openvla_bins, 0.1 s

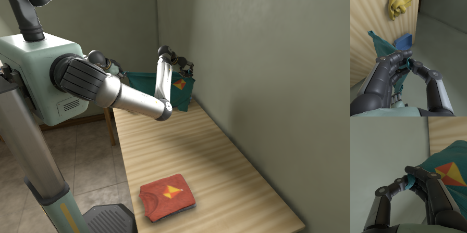R 93 -274 1238, 63 27 73, -71 59 39, 1, tips 0 -6 143, 23 1 144, 0 12 148, -23 3 144. L -322 -260 1219, 29 12 95, -17 -97 18, 0, tips 0 7 144, 23 -1 144, 0 -11 148, -23 -3 144. Base. Camera 897, 0 -82 -57

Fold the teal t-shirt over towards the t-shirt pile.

128 128 128 128 128 128 0 128 128 128 128 128 128 128 128 128 128 128 128 128 128 128 128 128 128 0 128 128 128 128 128 128 128 128 128 128 128 128 128 128 128
